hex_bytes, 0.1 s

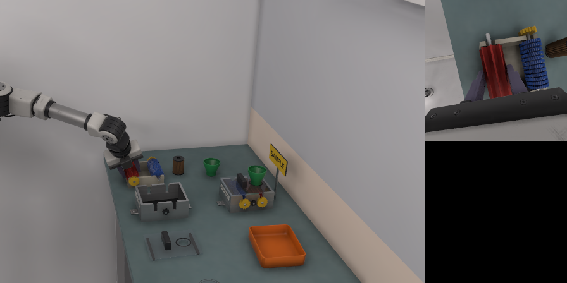R -222 821 1566, 17 86 49, 91 -33 26, 41. Base. Camera 856, 2 41 91, 100 -6 0

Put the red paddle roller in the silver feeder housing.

83082B78B800800800C37800800800
